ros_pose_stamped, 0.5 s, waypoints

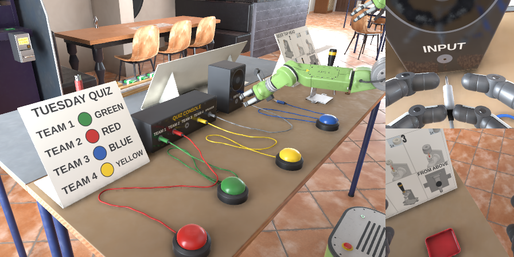R 437 -522 356, 64 -30 -71, -43 -90 0, 126, tips 18 -74 147, 18 74 147, -18 74 147, -18 -74 147. L 651 243 59, 75 -12 -65, -16 -99 0, 20, tips 18 18 131, 18 -17 131, -18 -10 130, -18 11 132. Base. Camera 16 1352 546, 58 -68 -44, -76 -65 0
right_pose: {position: {x: 0.4368, y: -0.5221, z: 0.3560}, orientation: {x: 0.901, y: -0.203, z: 0.375, w: 0.083}}
right_gripper: {position: 0.1261}
right_thumb: {thumb_x: 0.0184, thumb_y: -0.0738, thumb_z: 0.1467}
right_index: {index_x: 0.0184, index_y: 0.0736, index_z: 0.1467}
right_middle: {middle_x: -0.0184, middle_y: 0.0736, middle_z: 0.1467}
right_ring: {ring_x: -0.0184, ring_y: -0.0737, ring_z: 0.1467}
left_pose: {position: {x: 0.6509, y: 0.2434, z: 0.0589}, orientation: {x: 0.907, y: -0.072, z: 0.415, w: 0.034}}
left_gripper: {position: 0.0197}
left_thumb: {thumb_x: 0.0184, thumb_y: 0.0182, thumb_z: 0.1309}
left_index: {index_x: 0.0184, index_y: -0.0175, index_z: 0.1306}
left_middle: {middle_x: -0.0184, middle_y: -0.0100, middle_z: 0.1303}
left_ring: {ring_x: -0.0184, ring_y: 0.0112, ring_z: 0.1315}
base: {forward: 0.0000, left: 0.0000, turn_left: 0.000}

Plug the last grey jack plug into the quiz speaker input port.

right_pose: {position: {x: 0.4370, y: -0.5218, z: 0.3561}, orientation: {x: 0.901, y: -0.203, z: 0.375, w: 0.083}}
left_pose: {position: {x: 0.6725, y: 0.2423, z: 0.0578}, orientation: {x: 0.901, y: -0.066, z: 0.428, w: 0.028}}
left_gripper: {position: 0.0193}
left_index: {index_x: 0.0184, index_y: -0.0171, index_z: 0.1306}
left_middle: {middle_x: -0.0184, middle_y: 0.0012, middle_z: 0.1230}
left_ring: {ring_x: -0.0184, ring_y: 0.0000, ring_z: 0.1245}
base: {forward: -0.0001, left: 0.0000, turn_left: 0.000}
